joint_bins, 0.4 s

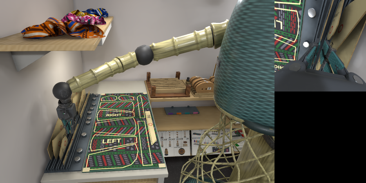R joints 72 0 90 49 -104 -78 122, 891 152 878, 0 1 -100, 95 31 0, 12. Torso joints 834. Base. Camera 374 756 1490, 21 -86 -47, -97 -24 1

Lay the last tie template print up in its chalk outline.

126 126 125 123 128 131 128 27 128 128 128 128
